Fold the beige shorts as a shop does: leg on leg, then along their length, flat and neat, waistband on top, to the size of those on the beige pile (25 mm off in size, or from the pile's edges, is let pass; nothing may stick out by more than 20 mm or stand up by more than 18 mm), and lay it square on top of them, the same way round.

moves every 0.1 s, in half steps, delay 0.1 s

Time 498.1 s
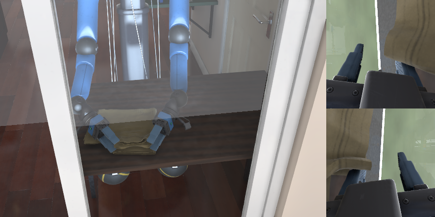C535 R454744527569542441527410467059e412693637 L488744529454544423514589542060e516680644

hold
hold
L500498500
R500500500
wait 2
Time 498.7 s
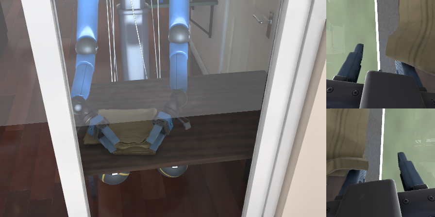C535 R454744526569542441526410466059e412692636 L488744528455544423514589543060e516680644

hold
R496498499 L504500501
R491498498 L509500502
R488498499 L512500501
R487498500 L513500502
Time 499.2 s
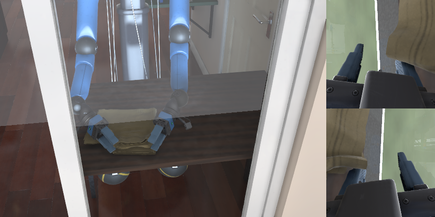C535 R453744526569542441526410466059e412692636 L490744528455544423514589543060e516680644

R486496502 L513498502
R486496502 L514498505
R484496501 L515498506
R484496501 L516498505
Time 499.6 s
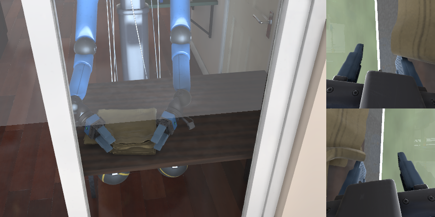C535 R450743526569542441526410466059e410692636 L493744529455544423514589543060e518681645

R484494501 L516496505
R483494502 L515496506
R482492504502502504500 L515494506500502497500
R482490504504504505500 L515490506500502493500
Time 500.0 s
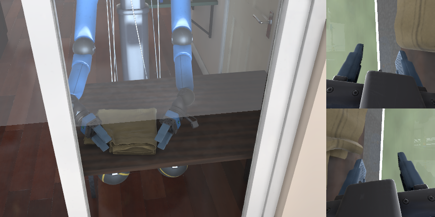C535 R446742526569543441527410466059e409693637 L496743530455544423514589543060e520685648

R483486502504504505500 L514488508501502488500
R485486504504504505500 L514486508501504488500
R484486505505504506500 L514484508501504488500
R485486504507504508500 L512484507501504486500
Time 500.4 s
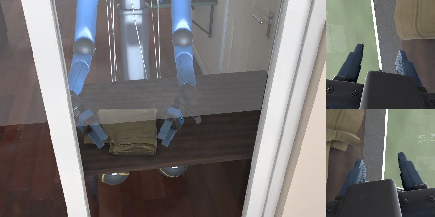C535 R442739527565547440529412462059e408695640 L500740531456548424522587543060e521688652

R486486502505504506500 L510486507501504486500
R488488503504504505500 L508488506500502490500
R492492504502502504500 L506492505501500496500
L502498504501500498500
